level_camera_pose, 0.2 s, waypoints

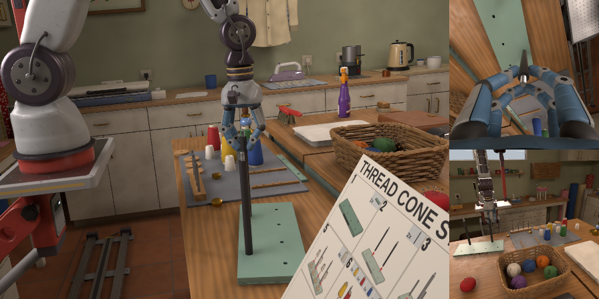R 29 256 950, 1 100 0, -97 1 26, 10, tips 18 -13 146, 18 13 146, -18 7 144, -18 -6 144. Base. Camera 458, -2 27 96, 100 8 0
R507564488501600500403501526010t500500500i500500500m500500500r500500500 B500500500

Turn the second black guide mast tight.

R508564487501600500408501539000t500519490i500473485m500479487r500521487
